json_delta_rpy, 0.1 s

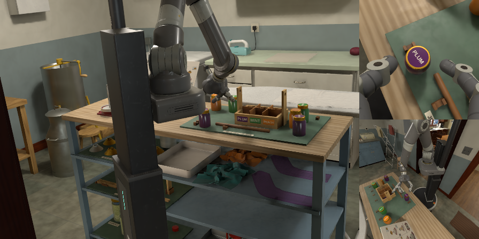R 351 307 139, -3 67 -75, 100 6 2, 62, tips 0 -44 176, 30 125 157, 0 41 178, -30 125 157. Base. Camera -437 -1302 645, 35 88 -31, 92 -40 -8

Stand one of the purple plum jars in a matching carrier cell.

{"arm": {"position": {"x": -0.4, "y": 2.2, "z": -4.2}}}
